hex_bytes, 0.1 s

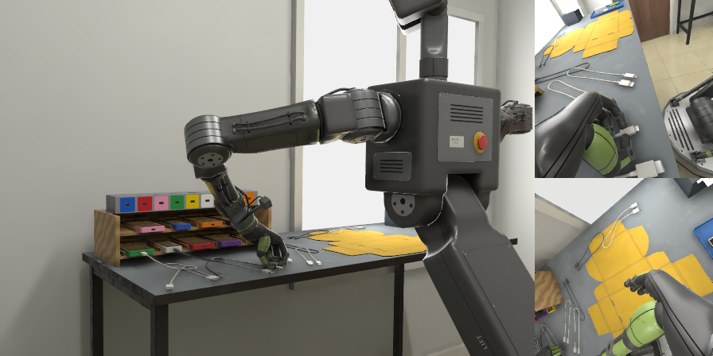R 461 33 1801, -72 42 -55, -5 77 64, 96, tips 15 -12 123, 21 106 124, 4 106 125, -13 107 122, -28 104 102. L 27 307 1350, 24 95 -20, -63 -1 -78, 1, tips 18 -34 106, 21 -56 108, 6 -43 70, -10 -40 62, -21 -39 56. Base. Camera 303, 0 5 100, 100 -1 0

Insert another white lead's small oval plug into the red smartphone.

8008008008008008000008008008008008008008008008008008008008008008008167FD7C3800800800FFF7F981E8187F17D481880D7FF7E88048017DF800800800800800800
